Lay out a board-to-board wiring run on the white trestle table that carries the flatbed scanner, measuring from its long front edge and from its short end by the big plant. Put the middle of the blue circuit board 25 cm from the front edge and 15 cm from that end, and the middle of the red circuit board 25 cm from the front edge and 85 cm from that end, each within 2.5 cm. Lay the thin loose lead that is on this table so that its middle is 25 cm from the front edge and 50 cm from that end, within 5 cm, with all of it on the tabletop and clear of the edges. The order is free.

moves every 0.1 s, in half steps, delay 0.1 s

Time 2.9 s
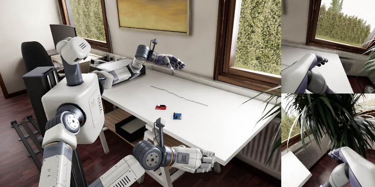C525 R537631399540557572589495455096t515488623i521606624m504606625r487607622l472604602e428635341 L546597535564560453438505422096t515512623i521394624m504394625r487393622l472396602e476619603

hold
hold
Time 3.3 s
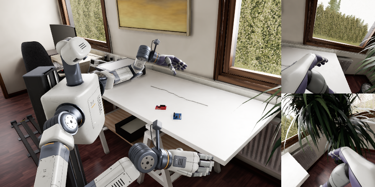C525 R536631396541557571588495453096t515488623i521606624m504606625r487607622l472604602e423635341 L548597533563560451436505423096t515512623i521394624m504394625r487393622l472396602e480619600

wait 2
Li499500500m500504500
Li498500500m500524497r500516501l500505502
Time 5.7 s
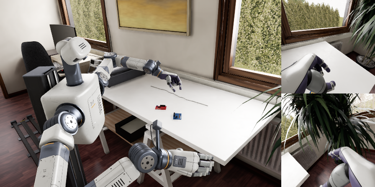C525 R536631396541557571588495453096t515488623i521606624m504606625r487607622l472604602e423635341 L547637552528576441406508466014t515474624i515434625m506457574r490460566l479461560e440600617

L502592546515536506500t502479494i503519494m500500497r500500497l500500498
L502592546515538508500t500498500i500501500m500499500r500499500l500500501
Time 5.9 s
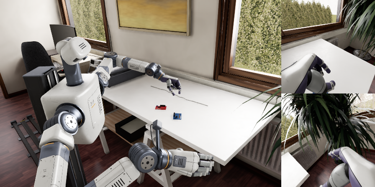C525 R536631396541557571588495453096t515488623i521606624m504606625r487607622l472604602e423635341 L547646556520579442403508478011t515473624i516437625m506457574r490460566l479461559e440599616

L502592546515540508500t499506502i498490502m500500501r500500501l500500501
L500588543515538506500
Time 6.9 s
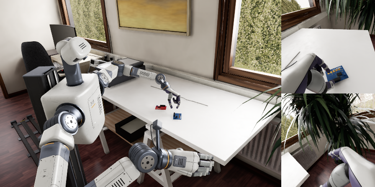C525 R536631396541557571588495453096t515488623i521606624m504606625r487607622l472604602e423635341 L546680574490588454402500520011t515472624i515435625m506456574r490460566l479461559e449615615

hold
L499506494
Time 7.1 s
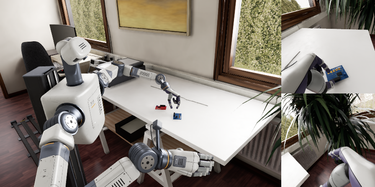C525 R536631396541557571588495453096t515488623i521606624m504606625r487607622l472604602e423635341 L546680574490588454402500520011t515472624i515435625m506456574r490460566l479461559e449616615

L497516487
L494532480
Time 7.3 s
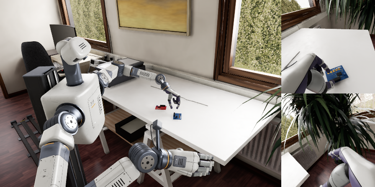C525 R536631396541557571588495453096t515488623i521606624m504606625r487607622l472604602e423635341 L546681573491589454402500520011t515472624i515435625m506456574r490460566l479461559e450616615

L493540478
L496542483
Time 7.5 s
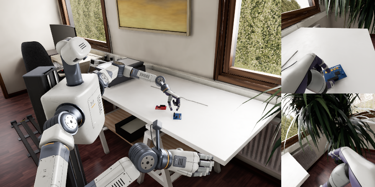C525 R536631396541557571588495453096t515488623i521606624m504606625r487607622l472604602e423635341 L545684571490589455402500520011t515472624i515435625m506456574r490460566l479461559e450617615

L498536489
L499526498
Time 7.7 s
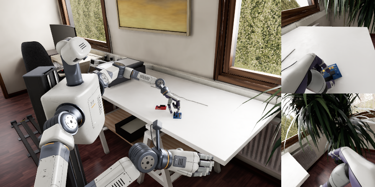C525 R536631396541557571588495453096t515488623i521606624m504606625r487607622l472604602e423635341 L545688569490588454402500520011t515472624i515435625m506456574r490460566l479461559e450618614

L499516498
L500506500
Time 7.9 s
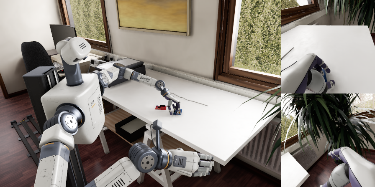C525 R536631396541557571588495453096t515488623i521606624m504606625r487607622l472604602e423635341 L545691569490588454402500520011t515472624i515435625m506456574r490460566l479461559e451620614

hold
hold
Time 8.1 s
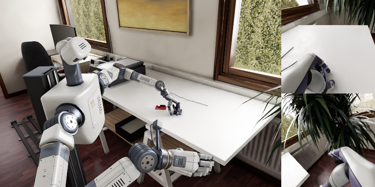C525 R536631396541557571588495453096t515488623i521606624m504606625r487607622l472604602e423635341 L545691569491589454402500520011t515472624i515435625m506456574r490460566l479461559e451620614

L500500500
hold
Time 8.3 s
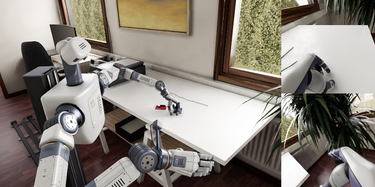C525 R536631396541557571588495453096t515488623i521606624m504606625r487607622l472604602e423635341 L545691569491589454402500520011t515472624i515435625m506456574r490460566l479461559e451620614

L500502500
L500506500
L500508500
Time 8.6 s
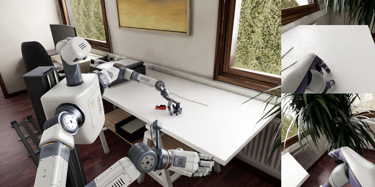C525 R536631396541557571588495453096t515488623i521606624m504606625r487607622l472604602e423635341 L545691569491589454402500520011t515472624i515435625m506456574r490460566l479461559e451620614

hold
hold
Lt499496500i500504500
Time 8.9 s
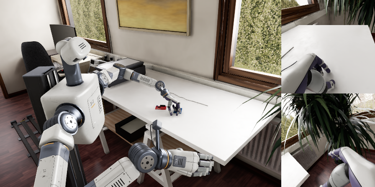C525 R536631396541557571588495453096t515488623i521606624m504606625r487607622l472604602e423635341 L545692569491589455402500520011t516472624i515435625m506456574r490460566l479461559e451621614

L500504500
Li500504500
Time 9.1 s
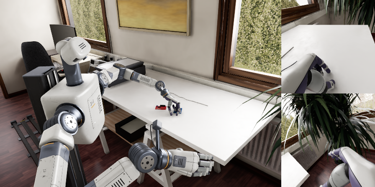C525 R536631396541557571588495453096t515488623i521606624m504606625r487607622l472604602e423635341 L545692569490589455402500520010t516471624i515436625m506457574r490460566l479461559e451621614

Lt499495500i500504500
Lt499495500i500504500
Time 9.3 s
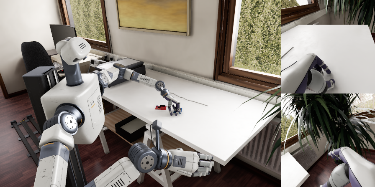C525 R536631396541557571588495453096t515488623i521606624m504606625r487607622l472604602e423635341 L544692569490589455402500520008t516470625i515439625m506457574r490460566l479461559e451621614

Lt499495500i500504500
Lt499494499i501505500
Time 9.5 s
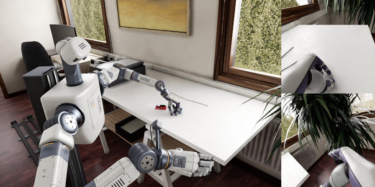C525 R536631396541557571588495453096t515488623i521606624m504606625r487607622l472604602e423635341 L544692569490589455402500520004t516468625i516441625m506457574r490460566l479461559e451621614

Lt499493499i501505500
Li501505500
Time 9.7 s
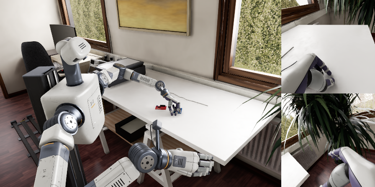C525 R536631396541557571588495453096t515488623i521606624m504606625r487607622l472604602e423635341 L545692569490589455402500520000t516466625i516444626m506457574r490460566l479461559e451621614

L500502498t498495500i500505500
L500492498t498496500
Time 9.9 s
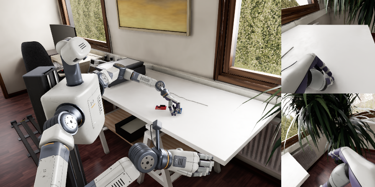C525 R536631396541557571588495453096t515488623i521606624m504606625r487607622l472604602e423635341 L545692569490589454402500520000t517463624i517447626m506457574r490460566l479461559e451621614

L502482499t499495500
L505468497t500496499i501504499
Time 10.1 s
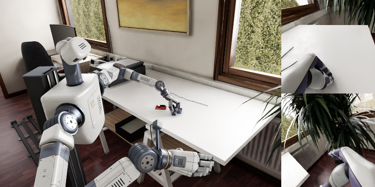C525 R536631396541557571588495453096t515488623i521606624m504606625r487607622l472604602e423635341 L545691569490589454402500520000t515461625i516448626m506457574r490460566l479461559e451621614

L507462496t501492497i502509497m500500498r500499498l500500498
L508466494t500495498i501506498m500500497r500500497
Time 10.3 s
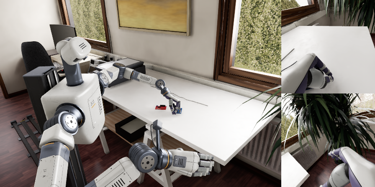C525 R536631396541557571588495453096t515488623i521606624m504606625r487607622l472604602e423635341 L545687569491589455402500520000t515460625i517448626m506457574r490460566l479461559e451619614

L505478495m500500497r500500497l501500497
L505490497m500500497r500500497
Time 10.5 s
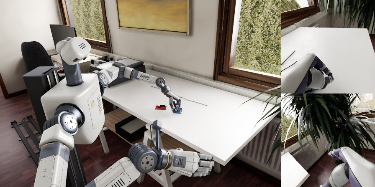C525 R536631396541557571588495453096t515488623i521606624m504606625r487607622l472604602e423635341 L546684568491589455402500520000t515460624i517449626m506456572r490460564l478461558e451618614

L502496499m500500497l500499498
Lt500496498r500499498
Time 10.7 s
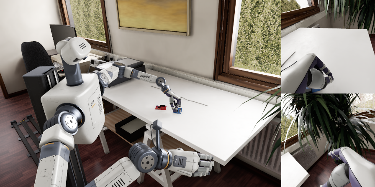C525 R536631396541557571588495453096t515488623i521606624m504606625r487607622l472604602e423635341 L546683568491589455402500520000t515460624i517449625m506456570r490460562l479461556e451618614

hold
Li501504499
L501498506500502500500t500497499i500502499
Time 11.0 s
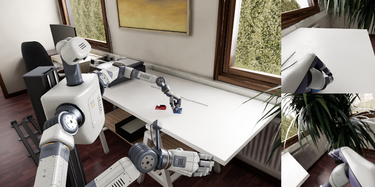C525 R536631396541557571588495453096t515488623i521606624m504606625r487607622l472604602e423635341 L546683568491589454402500520000t515460624i517449625m506456569r490459561l478460555e451618614

L502494517t500504500i500495501m500500502r500500502l500500501
L506488536500504500500t500510500i498484502m500500505r500501505l500500502
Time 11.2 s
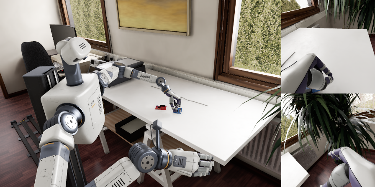C525 R536631396541557571588495453096t515488623i521606624m504606625r487607622l472604602e423635341 L546683568490589455402500521000t515460624i517449625m506456569r490459561l478460555e451618614

L511484558500506500500t500511500i498481501m500500505
L515482575500508500500r499500502l500500502
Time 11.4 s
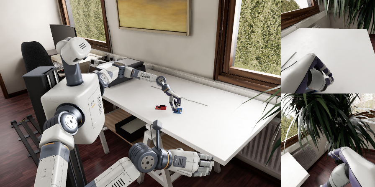C525 R536631396541557571588495453096t515488623i521606624m504606625r487607622l472604602e423635341 L547682571490589455402500521000t515465624i517447626m506457571r491459563l478460556e451618614

L517486584500508500500i500495498r499500501l501501503e514506495
L516496582500508500500t500501500i500499499r500500501e518512492
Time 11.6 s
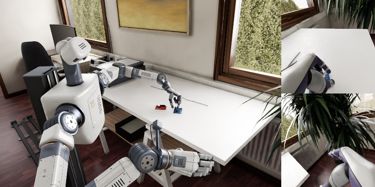C525 R536631396541557571588495453096t515488623i521606624m504606625r487607622l472604602e423635341 L548681578489589455403500524011t515472624i515434627m506457574r490460565l478460557e452619614

L513508569500506500500l500501501
L508518545500504500500
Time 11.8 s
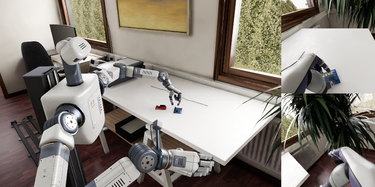C525 R536631396541557571588495453096t515488623i521606624m504606625r487607622l472604602e423635341 L550680587488589455404500527013t515473624i515433626m506456574r490460566l479461559e454620613

L506518528
L503514513
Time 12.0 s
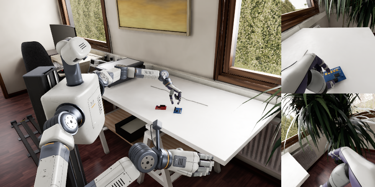C525 R536631396541557571588495453096t515488623i521606624m504606625r487607622l472604602e423635341 L551681592487588455404500528013t515473624i515433626m506456574r490460566l478461560e455622612

L501506506
hold
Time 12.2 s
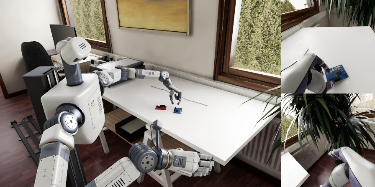C525 R536631396541557571588495453096t515488623i521606624m504606625r487607622l472604602e423635341 L551683593487588455404500528013t515473624i515433626m506456574r490460566l478461559e456623612

hold
L500500500500502500500
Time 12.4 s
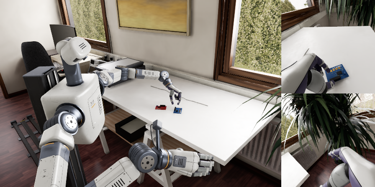C525 R536631396541557571588495453096t515488623i521606624m504606625r487607622l472604602e423635341 L551683593487588455404500528013t515473624i515433626m506456574r490460566l478461559e456623612

hold
hold
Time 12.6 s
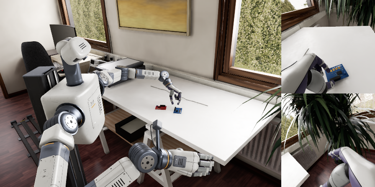C525 R536631396541557571588495453096t515488623i521606624m504606625r487607622l472604602e423635341 L551683594487588455404500529013t515473624i515433626m506456574r490460566l478461559e456624612

L497506493
L497512485
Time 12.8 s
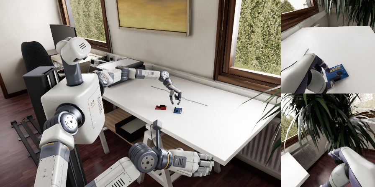C525 R536631396541557571588495453096t515488623i521606624m504606625r487607622l472604602e423635341 L551683593486588455404500529013t515473624i515433626m506456574r490460566l478461559e457624612

L494524480
L495532478
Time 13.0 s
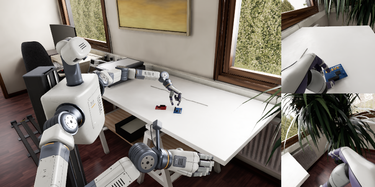C525 R536631396541557571588495453096t515488623i521606624m504606625r487607622l472604602e423635341 L550685592486588455404500529013t515473624i515433626m506456574r490460566l478461559e456624612

L495536485500502500500
L498530491t500496500i500506500
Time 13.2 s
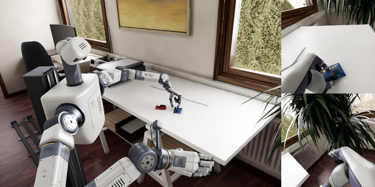C525 R536631396541557571588495453096t515488623i521606624m504606625r487607622l472604602e423635341 L550688590486589455404500529013t515473624i515433626m506456574r490460566l478461559e456624612

L500522498
L500514500t500496500i500506500
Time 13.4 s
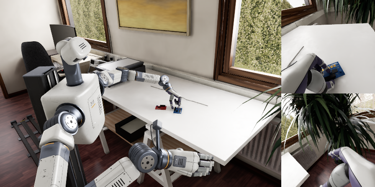C525 R536631396541557571588495453096t515488623i521606624m504606625r487607622l472604602e423635341 L550691589486588455405500530009t515471624i515436626m506456574r490460566l478461559e456626611

Lt500496500i500506500
Lt500496500i500507499
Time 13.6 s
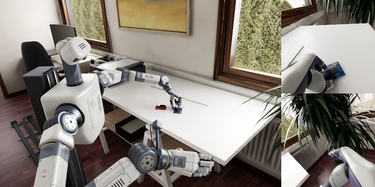C525 R536631396541557571588495453096t515488623i521606624m504606625r487607622l472604602e423635341 L550691589487588455405501530006t515468624i516438626m506456574r490460566l478461559e457627611

L498512501501500502500t500496500i501508499
Lt500501500i501508499
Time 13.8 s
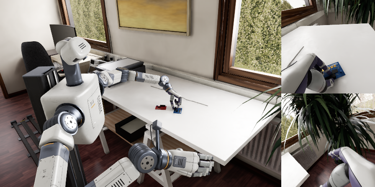C525 R536631396541557571588495453096t515488623i521606624m504606625r487607622l472604602e423635341 L550691589487588455405501530002t515467624i516442626m506456574r490460566l478461559e457627611

Lt500499500
Lt500495499i500505498r500500499
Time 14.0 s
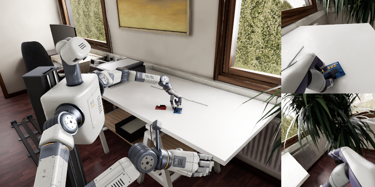C525 R536631396541557571588495453096t515488623i521606624m504606625r487607622l472604602e423635341 L550691589487589456404501530001t515467625i516446626m506456574r490460566l478461559e457627611

Lt501490497i502508496m500500497r500500497l501499498
L496508501t501489497i502509496
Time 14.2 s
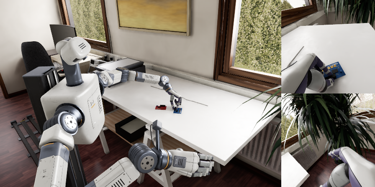C525 R536631396541557571588495453096t515488623i521606624m504606625r487607622l472604602e423635341 L550691589487589456404501530000t515466625i516447626m506456574r490460566l478461559e457627611

L496500499t501489497m500500497r500500497l501499497
L499488498m500500497r500500497
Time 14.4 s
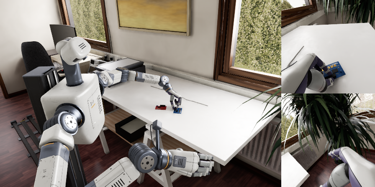C525 R536631396541557571588495453096t515488623i521606624m504606625r487607622l472604602e423635341 L550691589487589456404501530000t516465624i517446625m506456571r490460564l479460558e457627611

L503472497m500500497r500500497l500500498
L505458495t500494499i500507498m500500497r500500497l500500498
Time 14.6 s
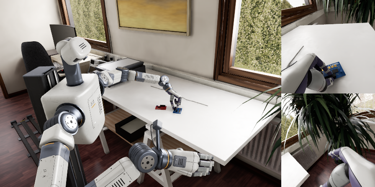C525 R536631397541557571588495453096t515488623i521606624m504606625r487607622l472604602e423635341 L550690589486589456405500530000t515464624i517446625m506456570r490460562l479460556e456626611

L506464493t500497499i500505499m500500497l500500498
L506476493r500499499l500499498
